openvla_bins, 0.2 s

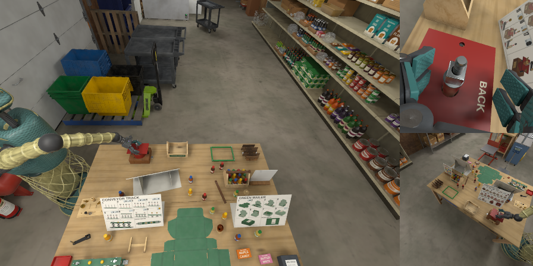R -571 144 1615, 69 47 56, 3 75 -66, 92. Base. Camera 1518, 6 -66 -75

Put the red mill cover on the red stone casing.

127 133 134 127 128 128 183 128 128 128
